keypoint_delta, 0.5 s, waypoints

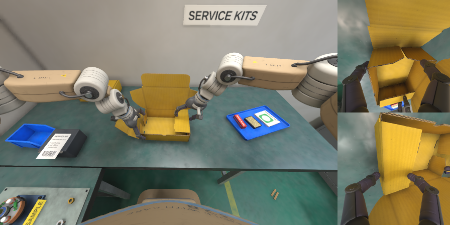R 81 450 373, -35 93 13, -93 -36 4, 64, tips 0 -40 146, 0 40 147. L -127 468 327, 25 93 25, -10 -23 97, 113, tips 0 69 144, 0 -61 146. Base. Head 0 48. Camera 1331, 0 75 67, 100 0 0

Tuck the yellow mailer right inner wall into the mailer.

R498502500500498501508504502t500502500i500500500 L499504501502507480499494509t500492502i500503501
